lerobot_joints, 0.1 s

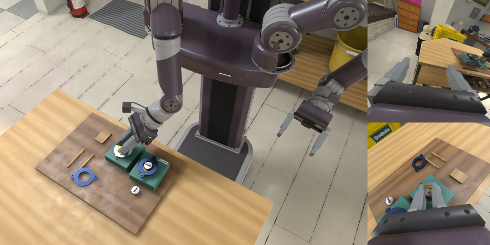R joints -33 9 87 63 95 -46 151, 446 -132 72, 55 -50 -66, -67 -74 0, 19. L joints 104 57 25 127 -104 -66 158, 226 341 120, 96 -17 -24, -14 -98 12, 94. Torso joints 731. Base. Camera 827 285 876, -54 -28 -79, -45 89 -1
{"right_j1.pos": -32.7, "right_j2.pos": 9.4, "right_j3.pos": 86.6, "right_j4.pos": 62.7, "right_j5.pos": 94.7, "right_j6.pos": -46.4, "right_j7.pos": 151.1, "right_grip.pos": 20, "left_j1.pos": 104.0, "left_j2.pos": 56.8, "left_j3.pos": 25.4, "left_j4.pos": 126.8, "left_j5.pos": -104.4, "left_j6.pos": -66.2, "left_j7.pos": 158.3, "left_grip.pos": 100, "t1.pos": 730.9, "forward.pos": 0.0, "left.pos": 0.0, "turn_left.pos": 0.0}

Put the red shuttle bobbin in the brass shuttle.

{"right_j1.pos": -32.7, "right_j2.pos": 9.6, "right_j3.pos": 86.5, "right_j4.pos": 62.5, "right_j5.pos": 94.7, "right_j6.pos": -46.5, "right_j7.pos": 151.1, "right_grip.pos": 36, "left_j1.pos": 104.0, "left_j2.pos": 56.8, "left_j3.pos": 25.4, "left_j4.pos": 126.8, "left_j5.pos": -104.4, "left_j6.pos": -66.2, "left_j7.pos": 158.4, "left_grip.pos": 100, "t1.pos": 730.9, "forward.pos": -0.1, "left.pos": -0.1, "turn_left.pos": 0.0}
